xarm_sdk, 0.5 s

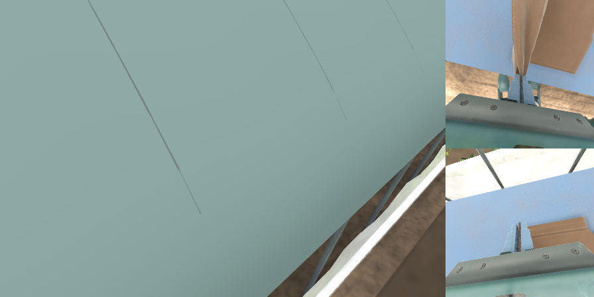R 725 -182 134, 59 -16 -79, -30 -95 -3, 7. L 317 -36 245, 1 -1 -100, -31 -95 0, 4. Base. Camera 886 -1403 1065, -37 66 -66, 86 50 2
right.set_servo_cartesian([724.6, -181.5, 133.8, -177.5, -37.7, -18.8])
right.set_gripper_position(51)
left.set_servo_cartesian([316.9, -35.8, 244.7, 179.8, -0.7, -18.3])
left.set_gripper_position(27)
base.move(0.0, 0.0, 0.0)

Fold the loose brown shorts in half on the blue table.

right.set_servo_cartesian([724.5, -181.6, 134.0, -177.5, -37.8, -18.8])
right.set_gripper_position(55)
left.set_servo_cartesian([316.4, -35.4, 245.0, 179.9, -0.6, -18.3])
left.set_gripper_position(0)
base.move(-26.9, -79.3, 2.9)
